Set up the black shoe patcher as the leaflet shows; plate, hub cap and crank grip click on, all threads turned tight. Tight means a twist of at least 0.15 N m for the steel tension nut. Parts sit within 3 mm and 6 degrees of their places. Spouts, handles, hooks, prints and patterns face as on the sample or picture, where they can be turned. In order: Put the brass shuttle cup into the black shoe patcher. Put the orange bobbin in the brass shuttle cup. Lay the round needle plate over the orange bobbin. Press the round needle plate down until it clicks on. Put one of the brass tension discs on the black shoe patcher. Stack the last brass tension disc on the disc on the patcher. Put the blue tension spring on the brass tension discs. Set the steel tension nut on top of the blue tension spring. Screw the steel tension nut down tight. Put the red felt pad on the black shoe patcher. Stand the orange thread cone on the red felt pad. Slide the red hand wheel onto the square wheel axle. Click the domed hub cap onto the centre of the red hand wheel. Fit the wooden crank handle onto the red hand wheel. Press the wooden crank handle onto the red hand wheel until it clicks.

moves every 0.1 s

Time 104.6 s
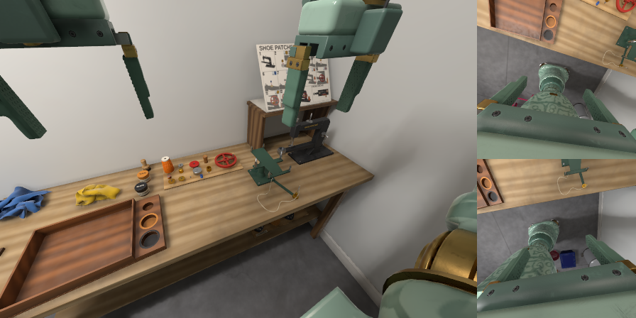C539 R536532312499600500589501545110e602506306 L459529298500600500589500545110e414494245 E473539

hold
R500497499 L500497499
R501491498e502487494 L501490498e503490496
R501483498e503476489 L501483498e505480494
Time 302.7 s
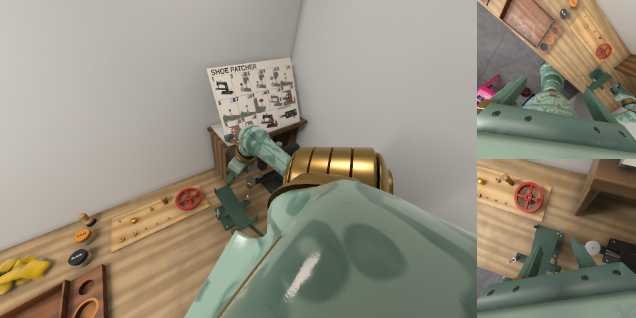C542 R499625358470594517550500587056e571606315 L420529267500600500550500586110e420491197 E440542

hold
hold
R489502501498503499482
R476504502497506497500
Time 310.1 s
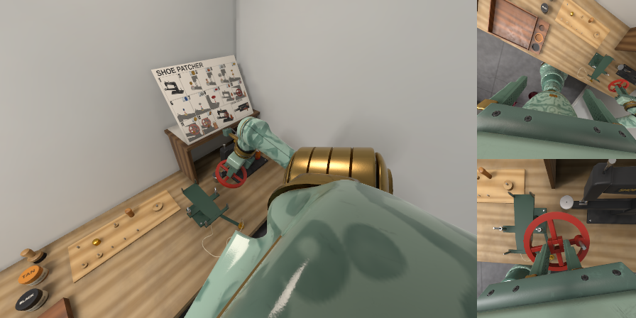C542 R498617356470594517550500587028e573601322 L420528267500600500550500586110e420491197 E440542

hold
hold
hold
hold
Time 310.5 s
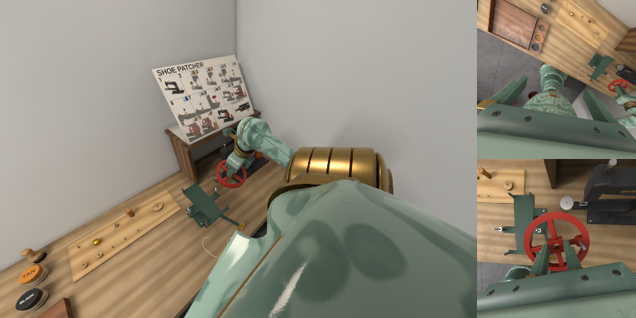C543 R498618356471594517550500587028e573601321 L421529267500600500550500586110e420491197 E440542

hold
R505501505502501503500
R511504510505501507500
R517507514508502510500
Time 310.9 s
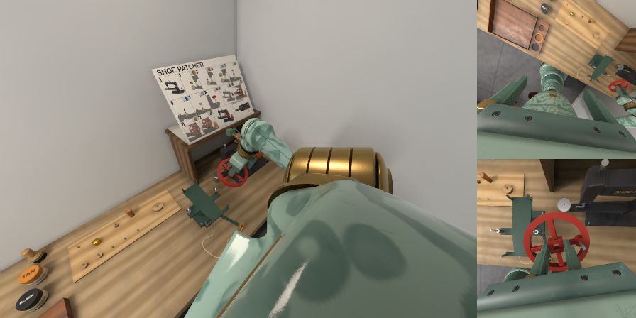C543 R500619358466592520551500586028e573605314 L421529267500600500550500586110e420491196 E440542

R521509518510504512500
R524511520511504512500
R525511521511504513500e478521451
R526511521511504513500e478515460
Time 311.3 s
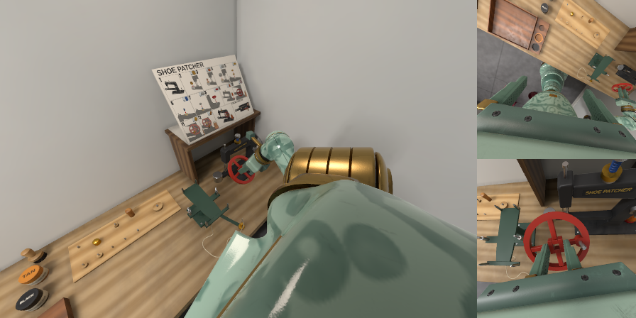C542 R510624367450579535555498584028e565617292 L421529267500600500550500586110e420491197 E440542

R526510521511504513500e481510469
R526510521511504513500
R526510521511504513500
R526510521511504514500
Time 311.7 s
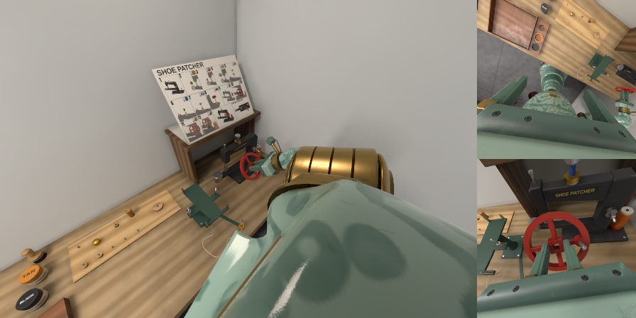C542 R521629376438562549560496580028e558620281 L421528267500600500550500586110e420491197 E440542

R526509520512504514500e486504496
R526509520511504513500e486504502
R526509521511504513500
R526508521511504514500
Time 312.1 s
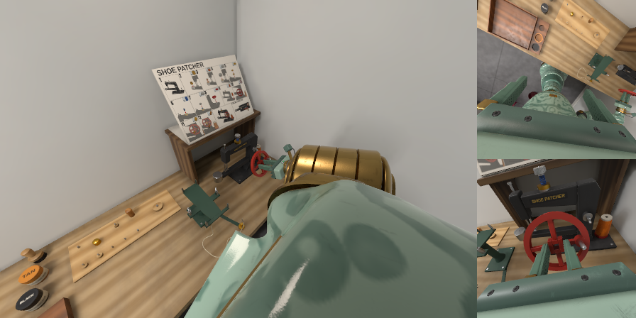C542 R530633384431542559563496577028e553622282 L421529267500600500550500586110e420491197 E440542

R526508520511504514500
R526508521511504514500
R524508522510504514500
R516508527509504512500
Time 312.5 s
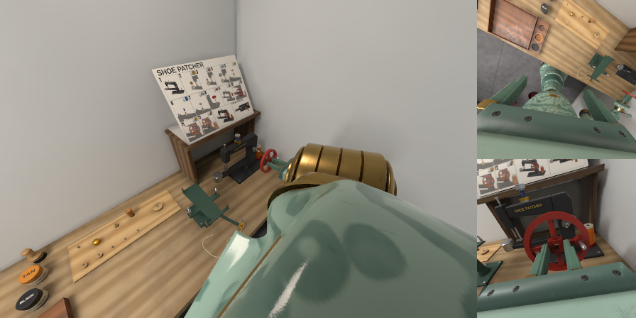C542 R543638395428513568568499573028e552621292 L420529267500600500550500586110e420491197 E440542

R505507531508503510500
R495503527505502506500
R490499519502501503500
R492498510
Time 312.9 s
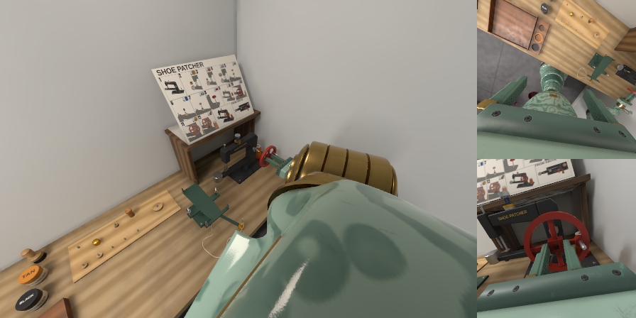C543 R542640406429500571571500571028e550619304 L421529267500600500550500586110e420491196 E440542

hold
hold
R500498499
hold
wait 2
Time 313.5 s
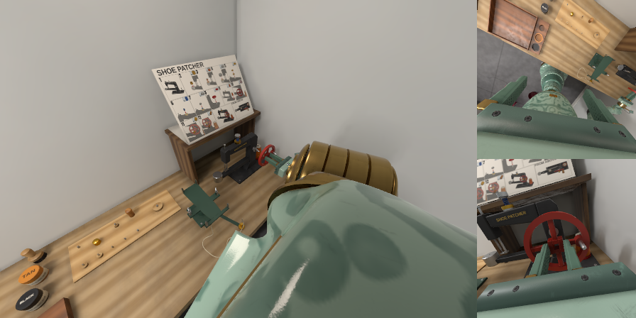C543 R541640407429500571571500571028e550618305 L421529267500600500550500586110e420491196 E440542

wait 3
R499498500501500500500
R497498501
R495498502
R495498503
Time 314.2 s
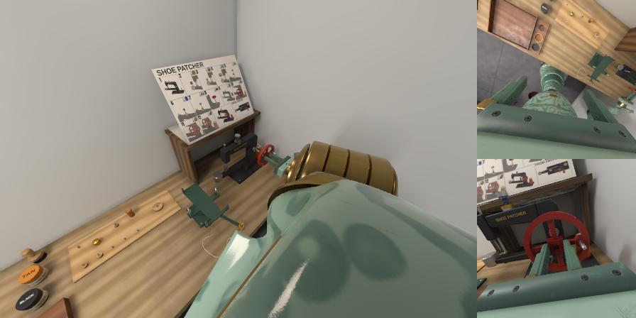C543 R540640408429500571571500571028e549619306 L421529267500600500550500586110e420491196 E440542

R495498503
R495498502501500501500
R495498502
R495498502
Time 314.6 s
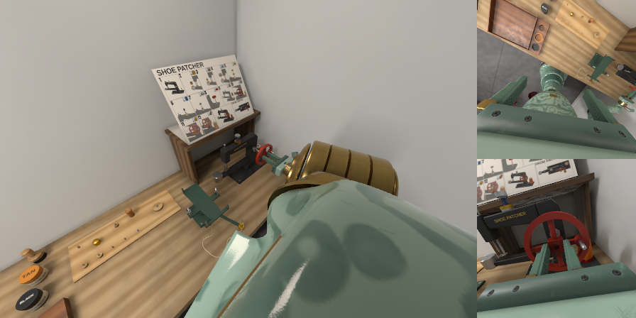C543 R538640409429499571571500571028e548618307 L421529267500600500550500586110e420491196 E440542

R495497502
R495497502
R496498502
R496498503
